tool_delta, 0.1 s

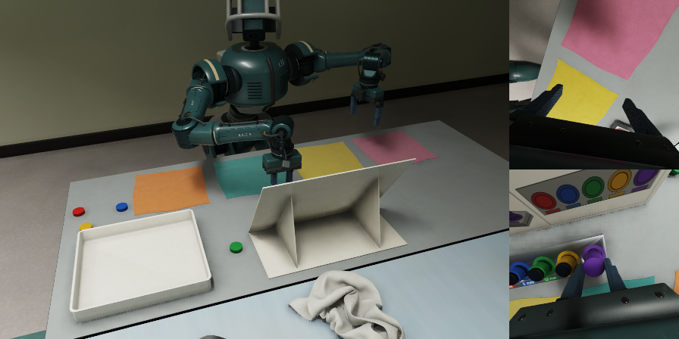R 67 723 1052, -1 100 0, -96 -1 -30, 36. L 395 637 1385, 0 100 1, 52 1 -85, 110. Base. Camera 807, -1 53 85, 100 2 0

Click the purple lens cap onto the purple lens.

R500500503500500500465 L500500500 B500500500
